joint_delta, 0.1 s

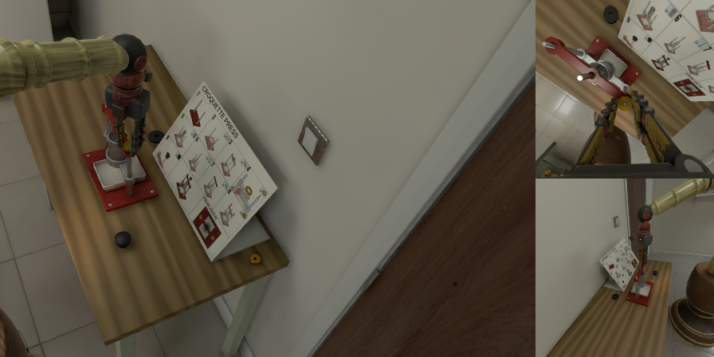R joints -17 10 21 81 0 68 164, 597 181 1012, 0 1 -100, 55 -84 0, 27. Torso joints 82. Base. Camera 203 -582 1944, 52 40 -75, 77 -61 20

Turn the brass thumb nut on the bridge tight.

R500504498496498507528510 B500500500
